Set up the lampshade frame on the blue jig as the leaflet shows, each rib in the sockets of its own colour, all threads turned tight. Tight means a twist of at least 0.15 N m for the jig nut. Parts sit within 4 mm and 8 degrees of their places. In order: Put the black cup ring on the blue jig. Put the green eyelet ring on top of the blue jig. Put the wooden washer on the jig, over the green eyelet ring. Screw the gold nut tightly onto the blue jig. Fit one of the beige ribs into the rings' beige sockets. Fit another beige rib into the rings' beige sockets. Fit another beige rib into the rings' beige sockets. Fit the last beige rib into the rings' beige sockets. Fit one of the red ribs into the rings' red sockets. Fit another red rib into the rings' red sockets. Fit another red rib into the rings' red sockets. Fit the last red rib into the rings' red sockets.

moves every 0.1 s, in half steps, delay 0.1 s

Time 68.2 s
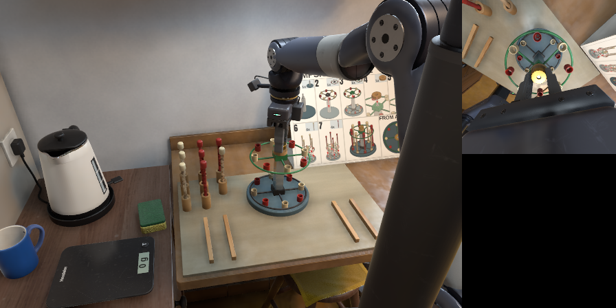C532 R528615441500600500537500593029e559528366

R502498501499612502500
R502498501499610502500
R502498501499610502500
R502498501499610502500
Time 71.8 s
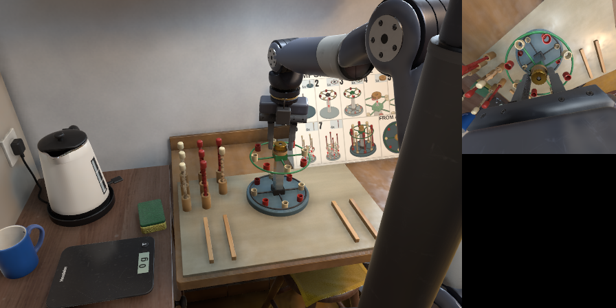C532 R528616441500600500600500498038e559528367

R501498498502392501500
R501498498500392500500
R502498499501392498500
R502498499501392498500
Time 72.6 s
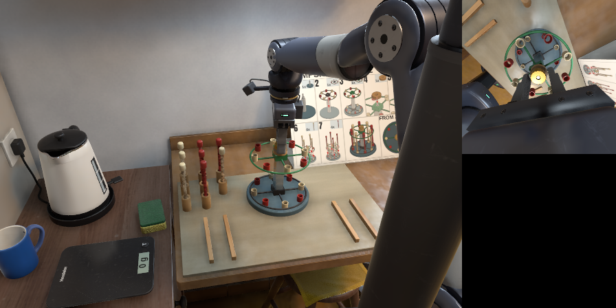C532 R528616441500600500497500600038e559528367

R502498499500392500500
R502500499501392498500
R501500498502392499500
R501498496502392501500
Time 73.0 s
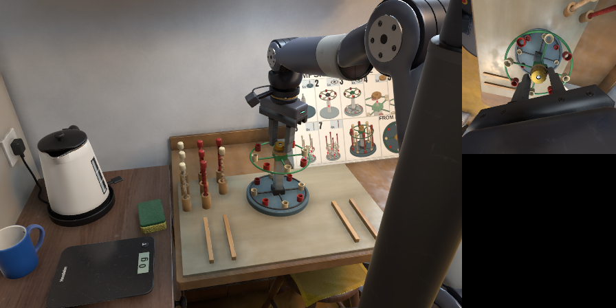C532 R528616441500600499433500574038e559528367

R503498497500392500500
R502498499500406500462
R502498499500480500500
R502498499500560500500
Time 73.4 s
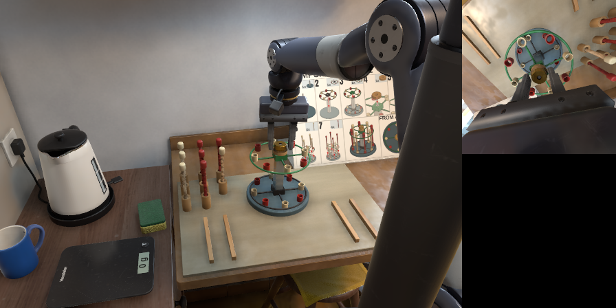C532 R528616441500600500400500503038e559528367

R502498499500600500500
R502498499500606500500
R502498499500606500500
R502498499499606502500
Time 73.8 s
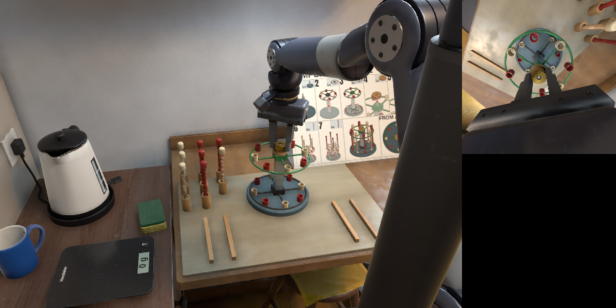C532 R528616441500600500415500553029e559528367

R502498499499606502500
R502498499499606502500
R502498499500606500500
R502498501500606500500
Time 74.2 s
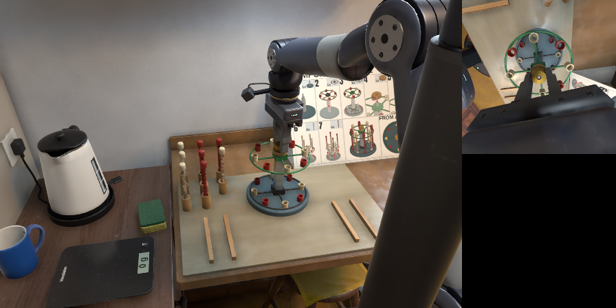C532 R528616441500600500478500598029e559528367

R502498501499606502500
R502498501499608502500
R502498501499606502500
R502498501499606502500
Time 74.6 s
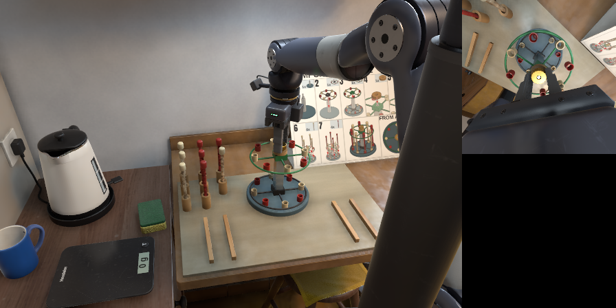C532 R528616441500600500555500583029e559528367

R502498501499606502500
R502498501499606502500
R502498501499606502500
R502498499499608502500
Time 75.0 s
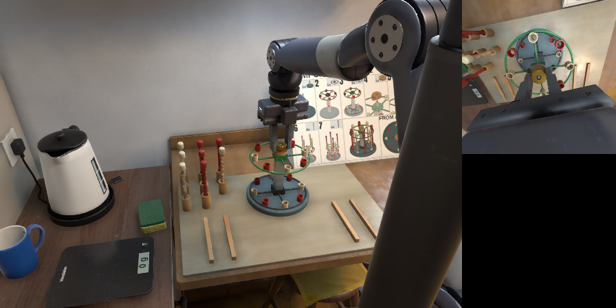C532 R528616441500600500598500520030e559528367

R502498499499608502500
R502498499499604502500
R502498499499584502500
R501498498499558502500
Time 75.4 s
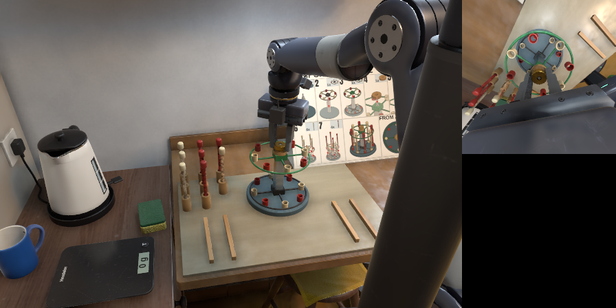C532 R528616441500600500583500444030e559528367

R501498498499536502500
R501498498500522500500
hold
R502498499502504501500
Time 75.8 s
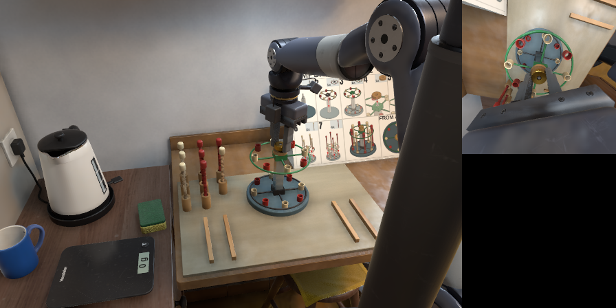C532 R528616441500600500563500422029e559528367

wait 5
R501500498
hold
hold
R501500498500544500500
R502500499499588502500
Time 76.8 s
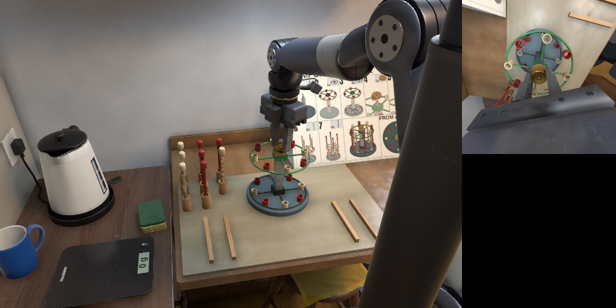C532 R528616441500600500562500421029e559528367

R502500499499604502500
R502500501500604500500
R500500500500606500500
R500498500502602501500
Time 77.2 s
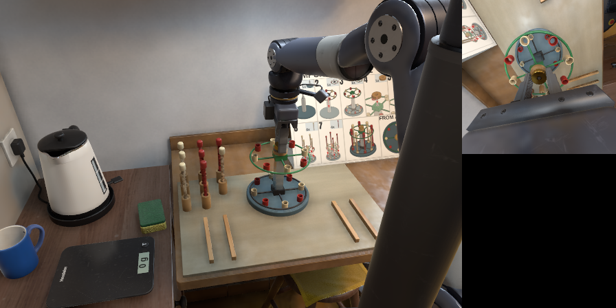C532 R528616441500600499496499400030e559528367

R502498501500582500500
R502498499500558500500
R502498499502536501500
R502498499502520501500
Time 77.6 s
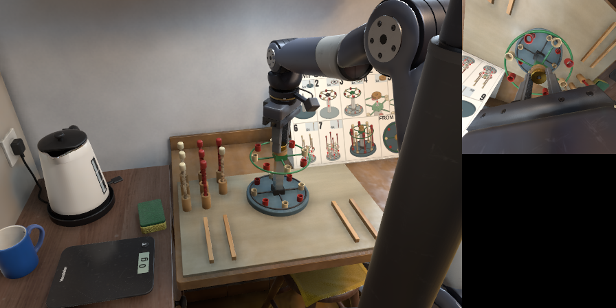C532 R528616441500600499440500420029e559528367

R502498499500510500500
R502498499500506500500
hold
hold
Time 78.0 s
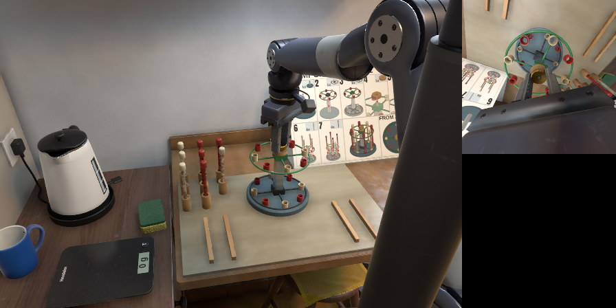C532 R528616441500600500434500425029e559528367

R502498499500502500513
hold
hold
hold
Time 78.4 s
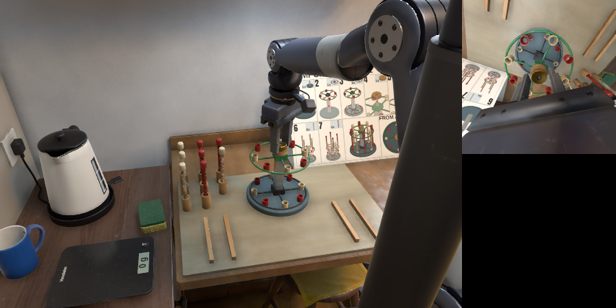C532 R528616441500600500433500425039e559528367

R502490499
R502474499
R502464499500500500485
R501470498500496500500
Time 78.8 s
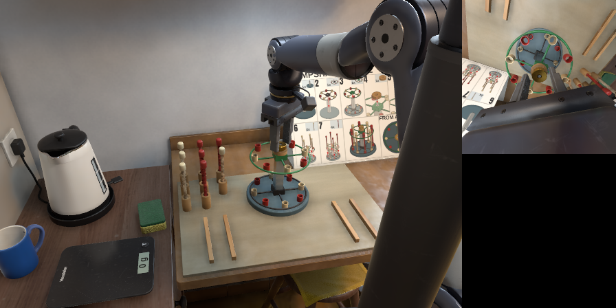C532 R528614441500600500433500426042e559528366

R501470496498490499500
R503460497499480498500
R502448499497472495500
R501442498497468495500
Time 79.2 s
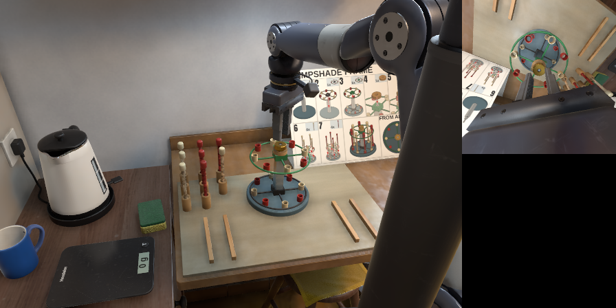C532 R528607441501600499437500422027e560527365

R501442498497466495500
R501440498497464495500
R499442498498464493500
R499448498498464493500
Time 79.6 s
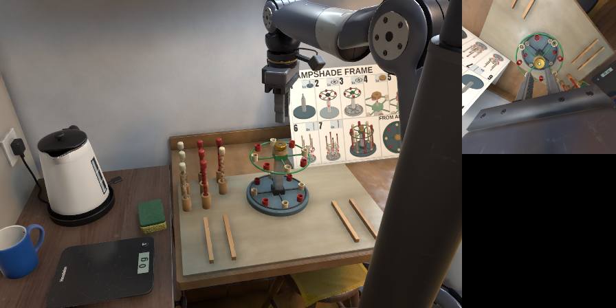C532 R528595441505600498458500409027e559527364

R498450499498464493500
R498454499498464493500
R496456499500464494500
R494460500500466494500
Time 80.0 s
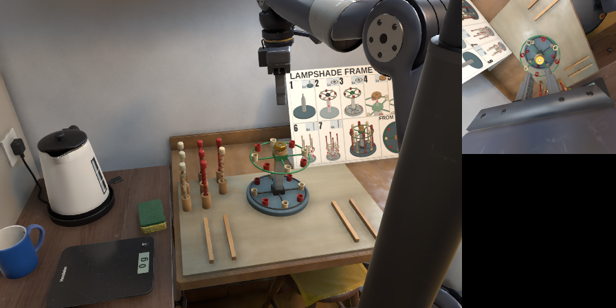C532 R527583441511599499488500401027e557527365

R492464500500466494500
R489468501500464494500
R489470501502464494500
R487476500502464492500
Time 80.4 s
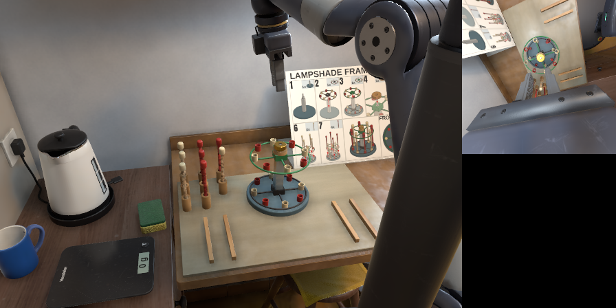C532 R525576442515599502511500401027e555528365

R485482502502464492500
R480488502502466494500
R480494502504466495500
R477500501504464495500
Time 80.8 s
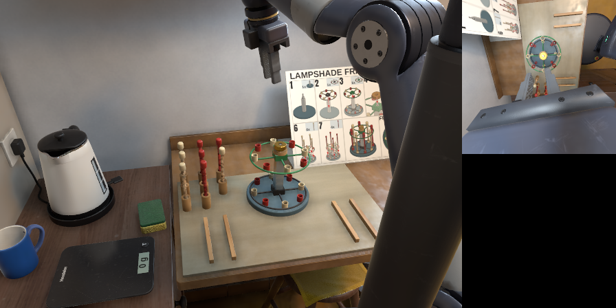C532 R521571442519598508541500409027e552529365

R472508502504464495500
R469520505504464495500
R465530504506464495500
R463538505506464495500
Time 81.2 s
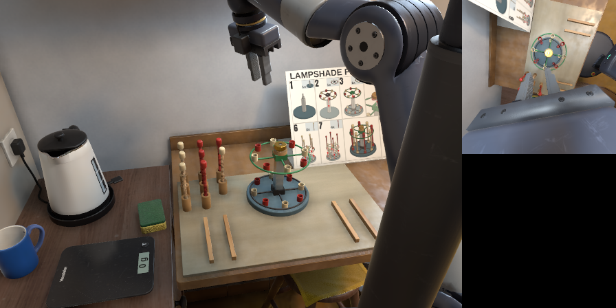C532 R514573443520597516564500423027e550529364

R459544504506464495500
R459548504505464497500
R461548503505466497500
R463550504507466498500
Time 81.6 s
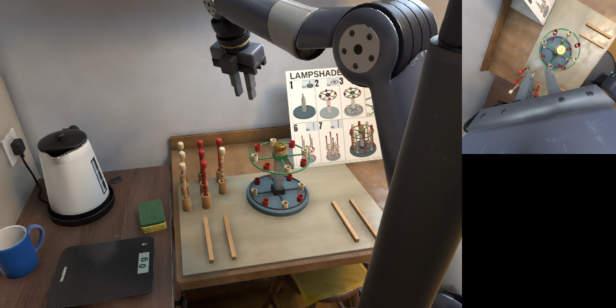C532 R505583445518595525582500443027e547529362

R465552504507464498500
R470550503507464498500
R472552504507464498500
R474554503506464500500
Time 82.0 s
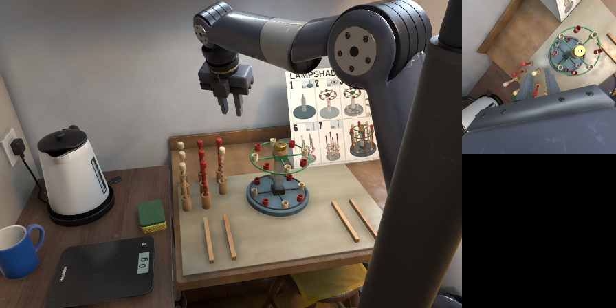C532 R498594446512594533595500467027e545529361

R479556502506466500500
R481556501506466500500
R487550502506470500500
R494540500506476502500
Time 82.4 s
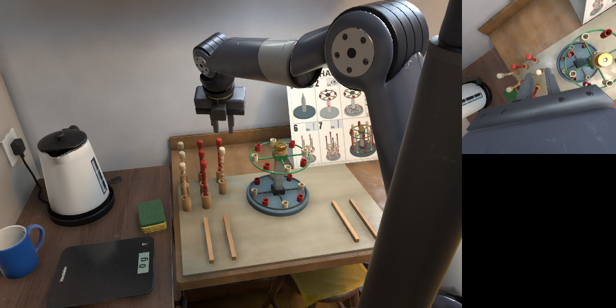C532 R492607446503592539600500494027e544530361

R498526499504484501500
R500514500502490501500
R500506500
hold
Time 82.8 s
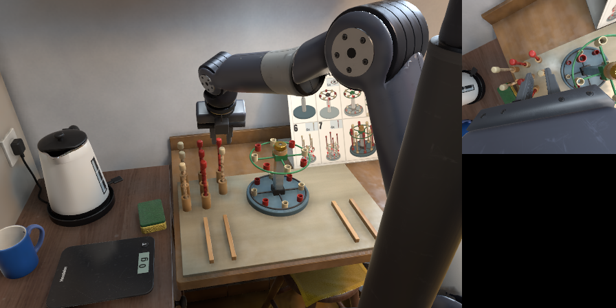C532 R491613447497591542600500506027e544530361

R502498499
hold
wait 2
R502512499
R502528499500498500500
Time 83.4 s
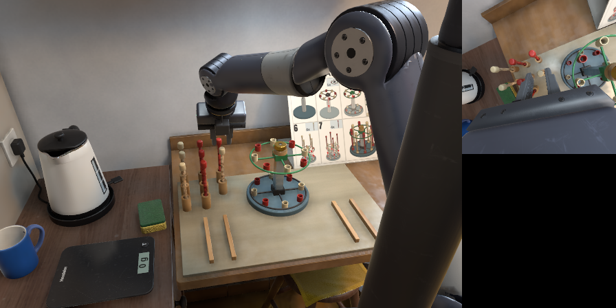C532 R491614447497591542600500507027e545530361

R502532499
R502526499
R502518499
R502510499
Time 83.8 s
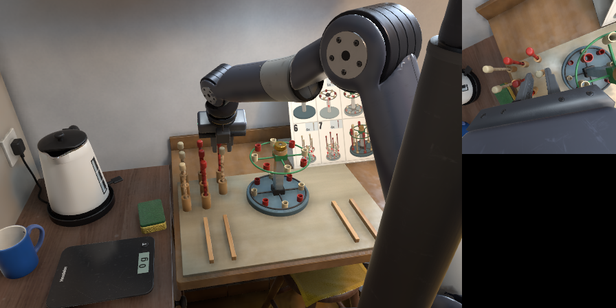C532 R491620447497591542600500508027e543531363

R502504499
hold
hold
R501498498500500500474
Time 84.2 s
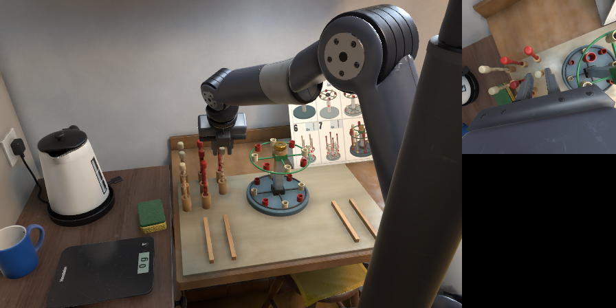C532 R491622447496591542600500508027e543531363

hold
hold
hold
hold
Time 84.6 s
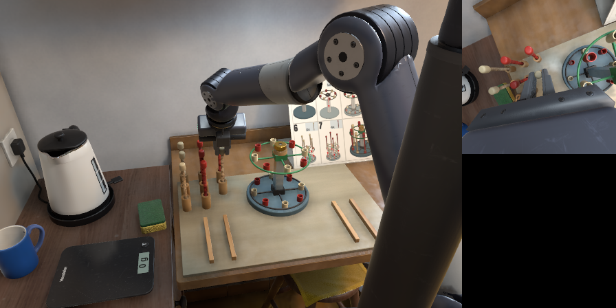C532 R491622447497591542600500508014e543531363

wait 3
R502478499
R502454499
R502428499
R505412497500498500500
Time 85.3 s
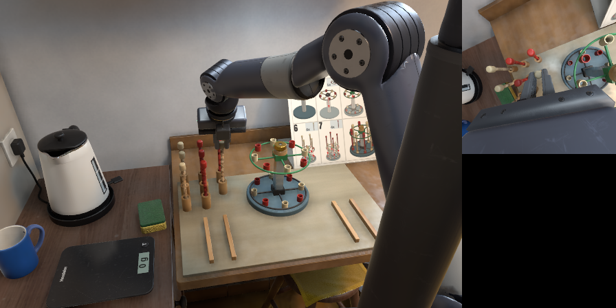C532 R491615447496591542600500508014e544530362

R513402498502496501500
R526402497502494501500
R543410496501494498500
R558416495501494498500
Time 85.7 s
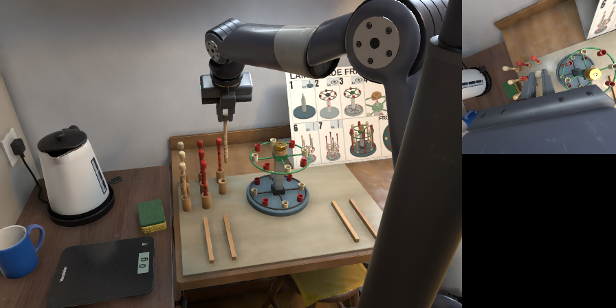C532 R494597447495590542599500511014e549526357

R573430493500494500500
R584442492500494500500
R592456492501494498500
R597466492502494499500
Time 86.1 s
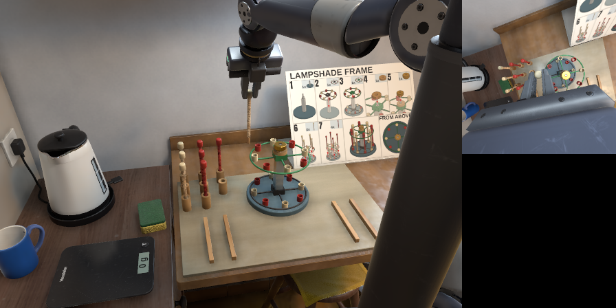C532 R511581446493590542599500516014e559521350

R600476493502494501500
R601482491500494500500
R597494492501494498500
R590506494501494498500
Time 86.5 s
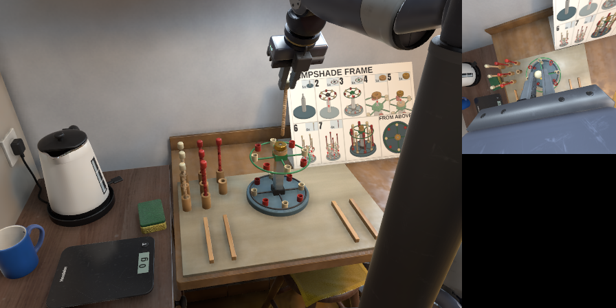C532 R530576445491590543598500521014e569517341

R566522495501494498500
R539532495
R517526499500498500500
R506514500
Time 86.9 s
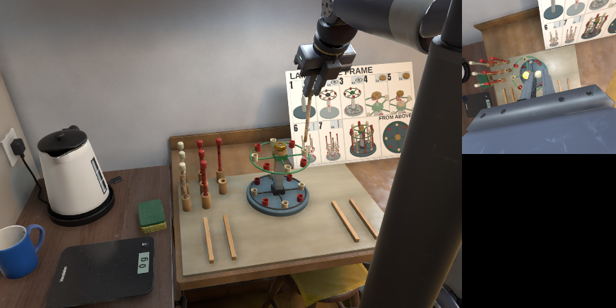C532 R544581444490590543597499525014e572516337

R502506499
hold
hold
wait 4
R502516501
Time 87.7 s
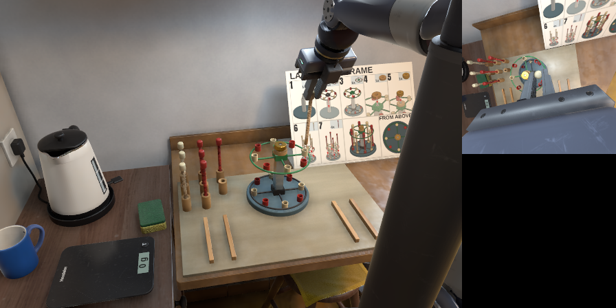C532 R545582444490590542597499525014e572516337

R502532501
R501540498
R501546498
R502568499
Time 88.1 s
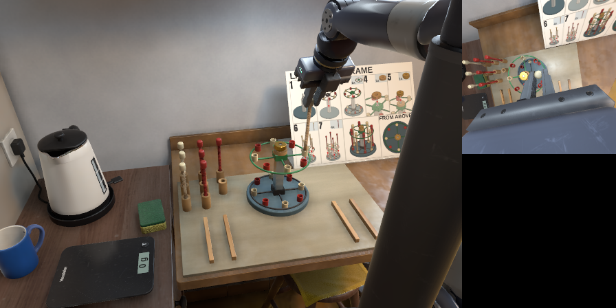C532 R545588444490590542597499525014e572516338

R502590501
R502592501
R501582498
R501562498
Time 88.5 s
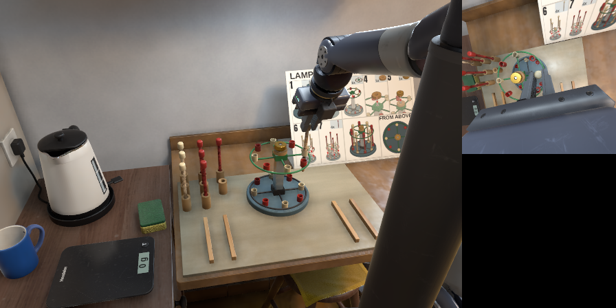C532 R545606444490590542597499525014e571518344

R502542499
R502526499
R501516498
R501508498
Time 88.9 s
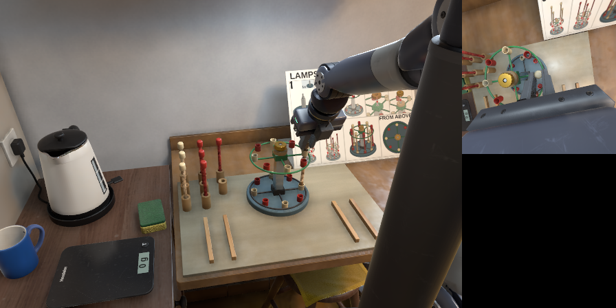C532 R545616444490590542597499525014e570519348

hold
hold
R502500499500500500513
hold
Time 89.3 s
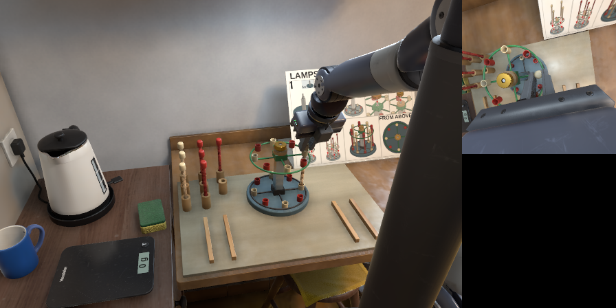C532 R545617444490590543597499525014e569519349

hold
hold
R501486498
R501468498
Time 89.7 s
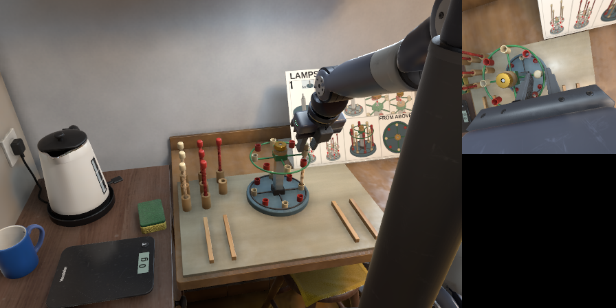C532 R545617444490590543597499525027e570519349

R489454497498494499500
R467448492498488499500
R441454488496484499500
R417468483496480499500
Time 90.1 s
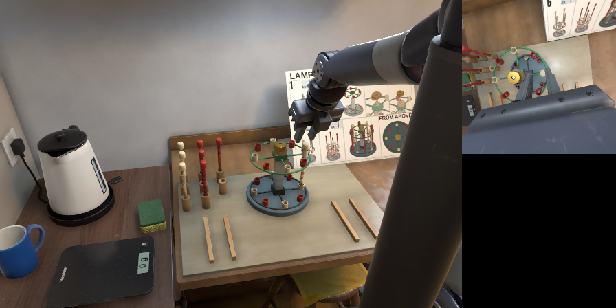C532 R541609443488590542596499529027e570518345

R403482481496478501500
R398492479496480501500
R397498481496482499500
R397502481498482499500
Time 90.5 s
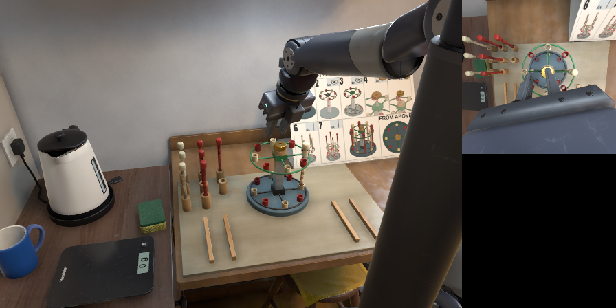C532 R521604439483592536590499543027e565519346

R399504482498482499500
R399506482498482499500
R397510481496482499500
R399510480496482501500
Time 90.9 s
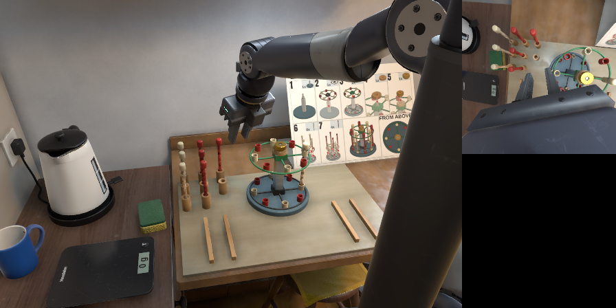C532 R498605435480593532584499555027e557521351

R403514481498482501500
R405518482498482499500
R419520484498484499500
R441522488498486499500
